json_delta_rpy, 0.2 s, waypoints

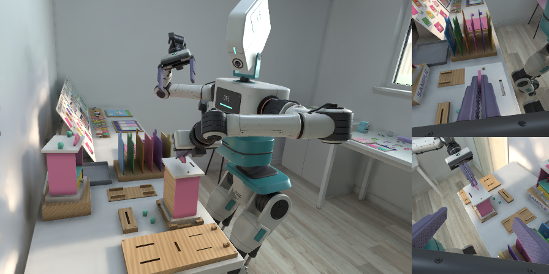R 345 -81 1178, 23 73 -64, 77 -54 -35, 128. L 423 219 991, -2 -81 -58, -100 3 0, 5. Base. Camera 738 997 1305, -44 -85 -29, -90 43 9

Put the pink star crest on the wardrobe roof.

{"right": {"position": {"x": 0.7, "y": 0.4, "z": -0.1}}, "left": {"position": {"x": -3.2, "y": -0.8, "z": -1.8}, "rotation": {"roll": -0.5, "pitch": 0.4, "yaw": -0.5}, "grip": 0.00}, "base": {"forward": -0.5, "left": 0.0, "turn_left": 0.0}}
